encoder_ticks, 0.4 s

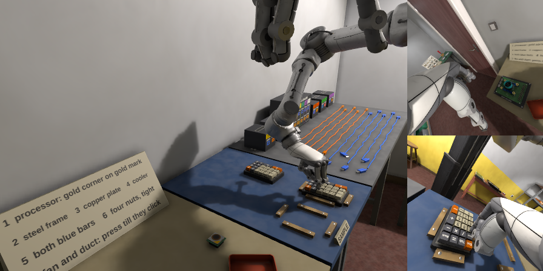R joints 12 81 -52 114 123 -55 -104, 295 -361 44, -8 21 -97, -33 92 22, 0, tips 22 47 87, 19 52 134, 7 47 81, -11 43 71. L joints 98 46 -63 85 -108 88 -121, 674 47 519, 0 0 -100, -100 0 0, 104, tips 9 10 133, 25 -112 135, 6 -113 135, -11 -113 131. Torso joints 861. Base. Camera 874 288 542, -28 -89 -36, -95 32 -4
2190,2970,1454,3349,3443,1418,862,0,22,47,87,19,52,134,7,47,81,-11,43,71,3162,2568,1334,3012,814,3048,669,104,9,10,133,25,-112,135,6,-113,135,-11,-113,131,861,0,0,2048

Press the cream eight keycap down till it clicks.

2161,2984,1458,3353,3448,1429,834,0,23,47,87,19,52,135,7,47,80,-11,43,71,3163,2570,1335,3014,814,3049,670,104,9,10,133,25,-112,135,6,-113,135,-11,-113,131,861,0,0,2048
